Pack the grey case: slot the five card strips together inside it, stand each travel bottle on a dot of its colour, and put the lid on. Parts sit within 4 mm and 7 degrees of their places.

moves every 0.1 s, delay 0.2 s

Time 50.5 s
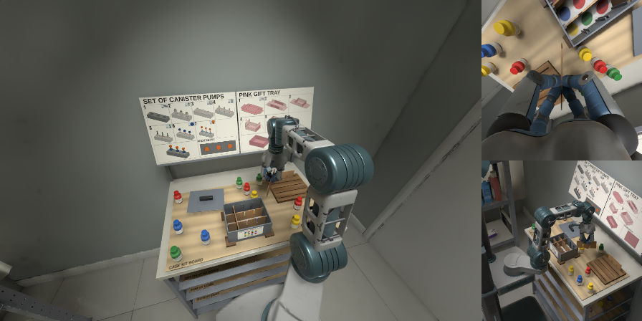C537 R530629382502600505453496588004t500488656i511500657m500511657r488500657e549553309

R463502461500479501500
R465503462500480500500
R469505466500482500500
R474506473500485500500
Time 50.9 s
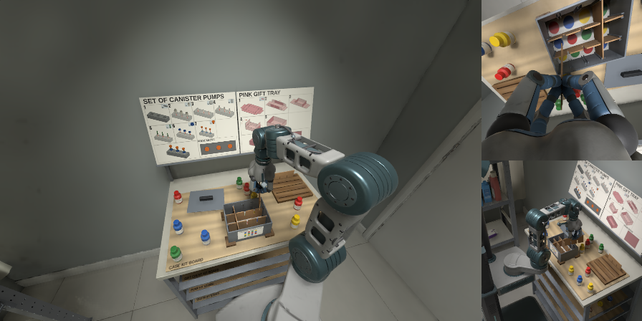C537 R515629365500600507428495569004t500488656i511500657m500511657r488500657e552553299

R481505481499489501500
R488504487499493501500
R494502493499496500500
hold
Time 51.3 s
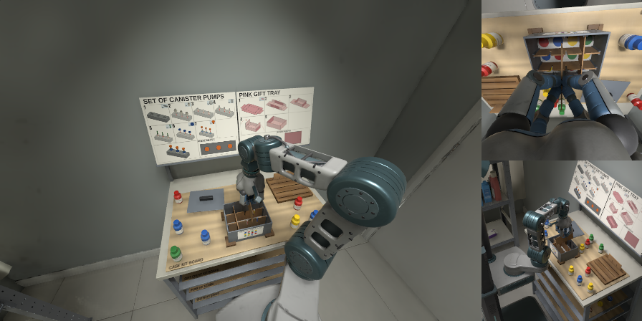C537 R505632355499600507415495553004t500488656i511500657m500511657r488500657e554553297

hold
R500500500500500501500
hold
hold
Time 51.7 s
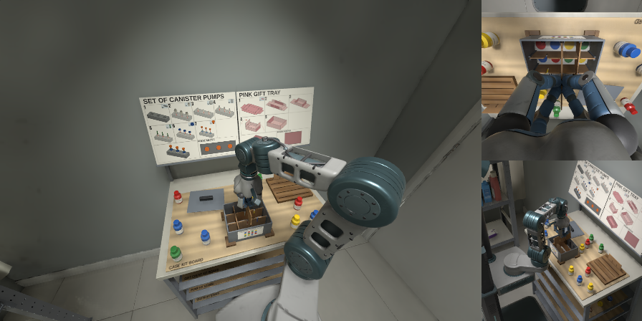C537 R504632354499600507414496551004t500488656i511500657m500511657r488500657e553553297

hold
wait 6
R500503500501500500500
R500506500
R499507500501499501500
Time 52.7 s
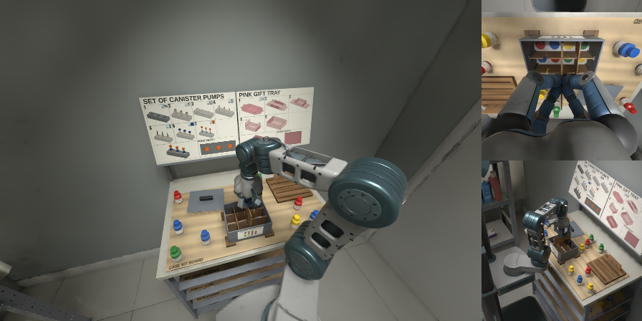C537 R504632354498600507414495551004t500488656i511500657m500511657r488500657e554553297

R499507500
R501506498500500500500
R501505498
R500506499
